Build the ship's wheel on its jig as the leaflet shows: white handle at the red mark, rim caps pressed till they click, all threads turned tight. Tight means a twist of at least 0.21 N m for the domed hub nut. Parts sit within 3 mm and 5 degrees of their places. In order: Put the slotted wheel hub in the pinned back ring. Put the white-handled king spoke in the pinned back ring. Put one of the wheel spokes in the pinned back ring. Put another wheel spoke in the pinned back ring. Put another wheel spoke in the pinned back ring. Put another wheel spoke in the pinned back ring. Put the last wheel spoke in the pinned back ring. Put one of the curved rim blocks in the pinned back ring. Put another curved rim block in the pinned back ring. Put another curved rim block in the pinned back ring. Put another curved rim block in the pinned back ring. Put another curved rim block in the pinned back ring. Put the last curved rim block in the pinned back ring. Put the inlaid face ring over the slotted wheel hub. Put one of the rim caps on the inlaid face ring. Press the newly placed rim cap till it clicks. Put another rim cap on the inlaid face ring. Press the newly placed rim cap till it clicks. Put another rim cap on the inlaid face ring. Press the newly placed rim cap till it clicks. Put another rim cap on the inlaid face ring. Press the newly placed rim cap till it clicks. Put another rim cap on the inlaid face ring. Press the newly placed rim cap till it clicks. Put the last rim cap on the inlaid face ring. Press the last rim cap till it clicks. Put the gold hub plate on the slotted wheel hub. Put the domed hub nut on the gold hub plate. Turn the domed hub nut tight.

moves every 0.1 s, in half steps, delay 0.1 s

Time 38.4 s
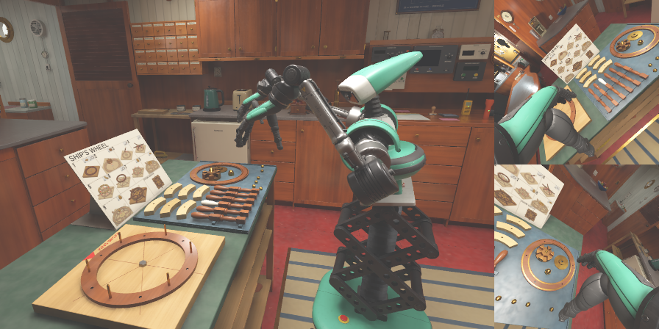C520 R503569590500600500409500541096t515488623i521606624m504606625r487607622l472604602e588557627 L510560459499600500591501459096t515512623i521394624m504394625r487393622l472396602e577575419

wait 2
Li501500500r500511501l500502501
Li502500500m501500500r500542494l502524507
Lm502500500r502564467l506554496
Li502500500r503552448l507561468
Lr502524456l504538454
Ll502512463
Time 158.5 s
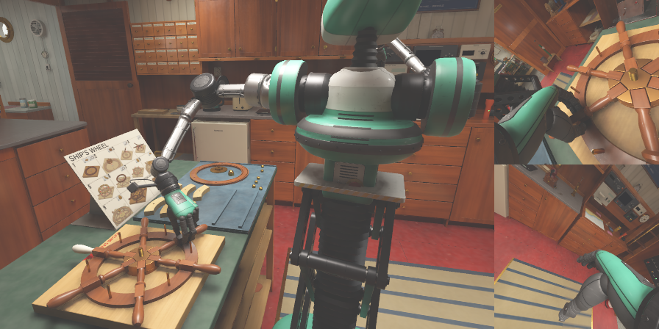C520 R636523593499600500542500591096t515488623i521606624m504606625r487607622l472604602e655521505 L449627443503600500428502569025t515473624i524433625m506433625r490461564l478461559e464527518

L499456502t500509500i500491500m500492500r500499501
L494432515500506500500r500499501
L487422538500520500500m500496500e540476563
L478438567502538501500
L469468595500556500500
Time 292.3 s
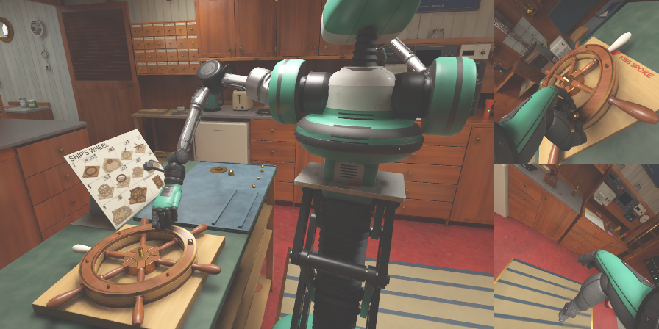C520 R636523593499600500542500591096t515488623i521606624m504606625r487607622l472604602e655521505 L434623450502600499523500597014t517473606i517433608m506456574r490459566l478461559e470516526

L502476501501500503500l500500501
L502480501502500505500
hold
hold
hold
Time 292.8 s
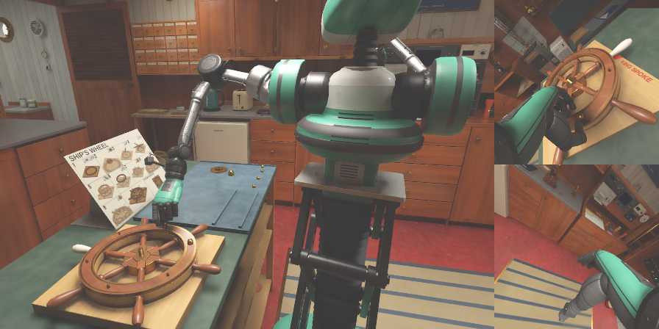C520 R636523593499600500542500591096t515488623i521606624m504606625r487607622l472604602e655521505 L435619451499600500523500597014t517473607i517433608m506456574r490459566l478461560e470511525

L498498499
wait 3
L500500500
hold
hold
Lt500497500i500503500
L501502498501500498500t500495500i500505500
hold
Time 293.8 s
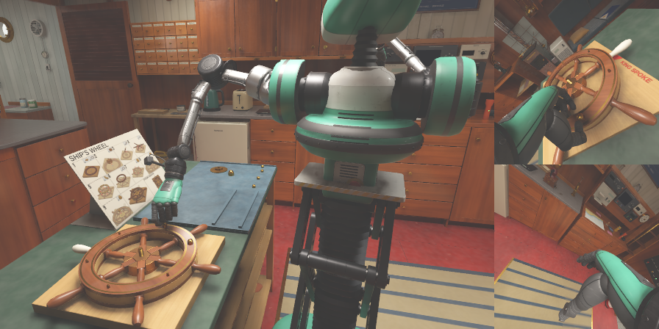C520 R636523593499600500542500591096t515488623i521606624m504606625r487607622l472604602e655521505 L434619451500600500523500597013t517473606i517433608m506456574r490459566l478461560e470511525

Li500505500
Li501505500
Lt500499500i501505500
L500502500t500498500i501505500
L500504500t500497500i500505500
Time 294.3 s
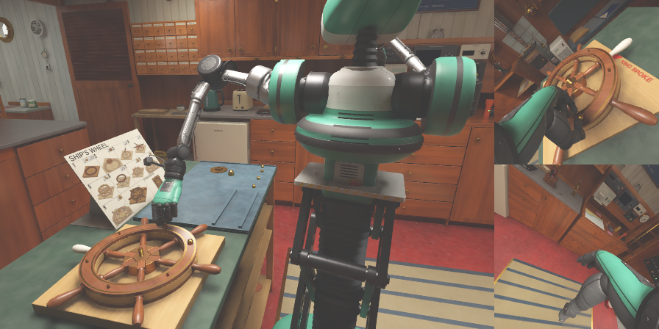C520 R636523593499600500542500591096t515488623i521606624m504606625r487607622l472604602e655521505 L435619450500600500523500597004t517468607i518441608m506456574r490459566l478461560e470512525

L500508500t500496500i500505500
L500514500t500496500i500505500
L500520500
L503526503t500497500i500503500
L503532503
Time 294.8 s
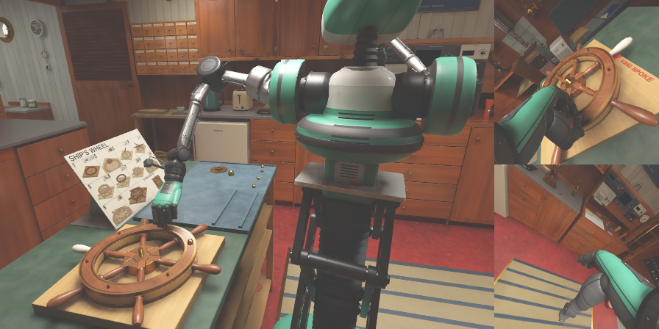C520 R637523593499600500542500591096t515488623i521606624m504606625r487607622l472604602e655521505 L434621450500600500523500597000t517465606i519446608m506456574r490459566l478461560e469513525

L501536503t500496500
L500538504
L500540504
hold
L501538503t501498500i500502500l501500499
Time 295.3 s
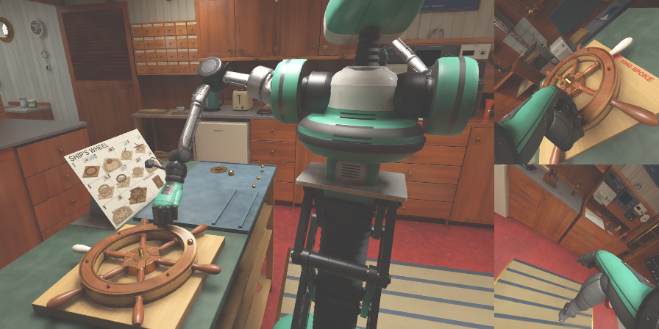C520 R638523593499600500542500591096t515488623i521606624m504606625r487607622l472604602e655521505 L434622450498600499523501597000t517465604i519446606m506456574r490459566l478461560e469514524

L501526503t501491497i501508497m500500497r500500497l501500498
L501516503t502485494i502513494l501500497
L501514503t502484493i503515493m500500497
L502512501m500500497r500500497l500500497
Lm500500497
